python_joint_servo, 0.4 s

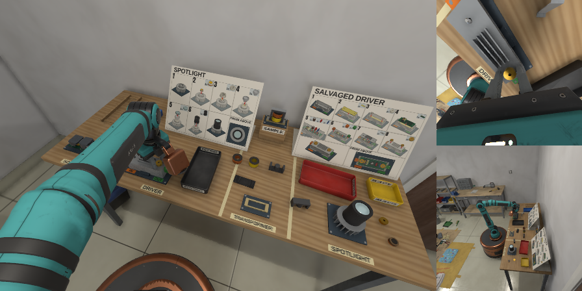R joints -37 -14 121 0 73 131, 409 268 70, 0 0 -100, 100 -6 0, 30. Base. Camera 158 -193 674, 56 40 -73, 60 -80 2
arm.servo_j([-0.654, -0.246, 2.107, 0.002, 1.277, 2.283])
arm.gripper.move(0.030)
base.move(0.000, 0.000, 0.000)

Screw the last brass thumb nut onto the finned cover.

arm.servo_j([-0.628, -0.259, 2.058, 0.002, 1.341, 2.223])
arm.gripper.move(0.035)
